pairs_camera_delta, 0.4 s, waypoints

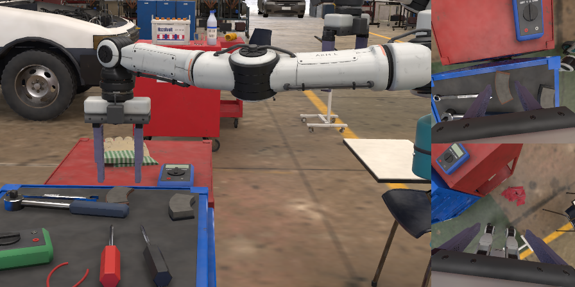R 308 -146 1437, -2 97 26, 70 -17 70, 128. L -202 68 1242, -2 97 26, 100 1 2, 66. Camera 1319, 2 -97 -26

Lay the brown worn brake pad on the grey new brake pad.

R: position x=+0 y=+0 z=+0 | L: position x=-2 y=+27 z=+7 rotation rx=+0.1 ry=+0.0 rz=+0.0
